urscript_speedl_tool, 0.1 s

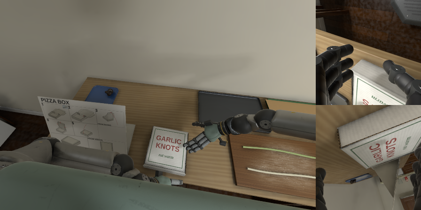R 169 630 262, -68 72 10, -37 -22 -91, 126, tips 0 -78 143, 23 77 145, 0 77 145, -23 77 145. L 57 666 42, 50 86 6, -86 49 15, 46, tips 0 32 145, 23 -32 147, 0 -31 146, -23 -32 147. Base. Head 9 54. Camera 747, 0 81 58, 100 0 0

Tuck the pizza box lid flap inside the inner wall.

speedl(in_tool([0.044, 0.017, -0.251, 0.00, 0.00, 0.00]), a=5) # right
rq_move(0) # right
set_thumb([0.000, 0.000, 0.000]) # right
set_index([0.000, 0.000, 0.000]) # right
set_middle([0.000, 0.000, 0.000]) # right
set_ring([0.000, 0.000, 0.000]) # right
speedl(in_tool([0.010, -0.005, -0.017, -0.01, -0.03, 0.02]), a=5) # left
rq_move(155) # left
set_thumb([0.000, 0.000, 0.000]) # left
set_index([0.000, 0.000, 0.000]) # left
set_middle([0.000, 0.000, 0.000]) # left
set_ring([0.000, 0.000, 0.000]) # left
set_base([0.000, 0.000, 0.00])
set_head([0.00, 0.00])
